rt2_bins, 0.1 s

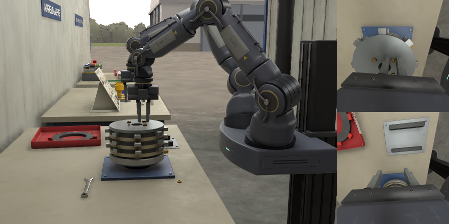R 490 -298 1041, 0 0 -100, -100 0 0, 62. L 463 -78 1001, 0 0 -100, -100 8 0, 19. Base. Camera 516 1374 1289, -10 -98 -18, -100 10 0

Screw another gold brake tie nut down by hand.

0 128 128 128 128 128 128 111 128 128 128 128 128 169 210 128 128 128
